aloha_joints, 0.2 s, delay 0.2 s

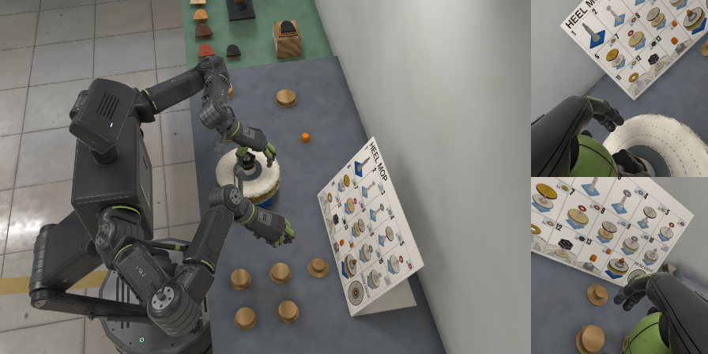R joints 131 57 -112 128 -104 82 -94, 433 -230 974, 3 2 -100, 96 -27 3, 62, tips 15 8 124, 24 85 125, 6 85 125, -10 41 66, -21 39 59. L joints 93 26 -69 120 65 -103 78, 422 31 978, 1 0 -100, -99 15 -1, 67, tips 27 -7 124, 23 -90 126, 6 -89 126, -10 -40 66, -21 -39 59. Torso joints 299. Base. Camera 337 -919 2182, 7 59 -80, 99 -15 -2
[1.618, 0.458, -1.199, 2.100, 1.141, -1.799, 1.356, 0.70, 0.027, -0.007, 0.124, 0.023, -0.090, 0.126, 0.006, -0.089, 0.126, -0.010, -0.040, 0.066, -0.021, -0.039, 0.059, 2.282, 0.999, -1.962, 2.241, -1.815, 1.430, -1.634, 0.65, 0.015, 0.008, 0.124, 0.024, 0.085, 0.125, 0.006, 0.085, 0.125, -0.010, 0.041, 0.066, -0.021, 0.039, 0.059, 0.299, 0.000, 0.000, 0.000]

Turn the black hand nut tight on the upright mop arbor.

[1.670, 0.536, -1.281, 2.048, 1.147, -1.754, 1.380, 0.83, 0.016, 0.004, 0.124, 0.023, -0.090, 0.126, 0.006, -0.090, 0.126, -0.010, -0.040, 0.066, -0.021, -0.040, 0.059, 2.277, 1.000, -1.965, 2.233, -1.818, 1.424, -1.641, 0.65, 0.015, 0.008, 0.124, 0.024, 0.086, 0.125, 0.006, 0.085, 0.125, -0.010, 0.041, 0.066, -0.021, 0.039, 0.059, 0.299, 0.000, 0.001, 0.002]
